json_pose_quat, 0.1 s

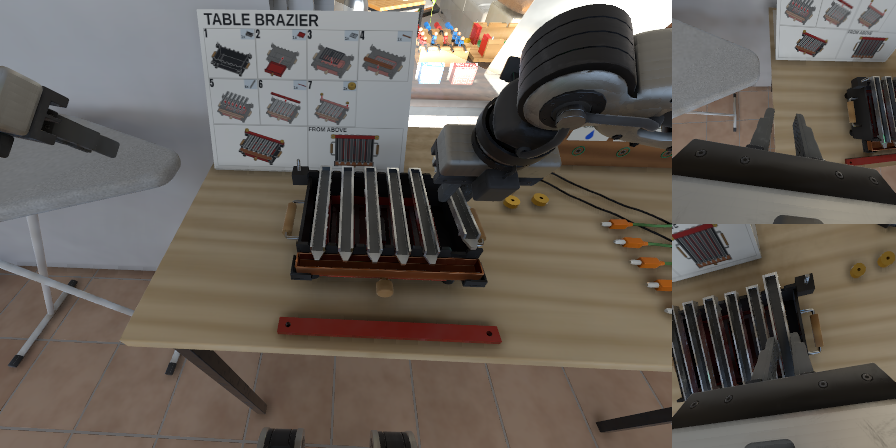R 418 -159 135, 40 0 -92, -1 -100 -1, 20. L 413 302 210, 55 -16 -82, -27 -96 0, 28. Base. Head 1 49. Camera 118 1 408, 66 1 -75, 2 -100 0
{"right": {"position": [0.418, -0.159, 0.135], "rotation": [0.002, -0.979, 0.004, -0.206], "gripper": 0.020}, "left": {"position": [0.413, 0.302, 0.210], "rotation": [0.041, 0.945, -0.130, 0.299], "gripper": 0.028}, "base": [0.000, 0.000, 0.000], "head": [0.022, 0.853]}

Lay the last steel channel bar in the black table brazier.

{"right": {"position": [0.418, -0.161, 0.134], "rotation": [0.000, -0.978, 0.012, -0.207], "gripper": 0.000}, "head": [0.020, 0.852]}
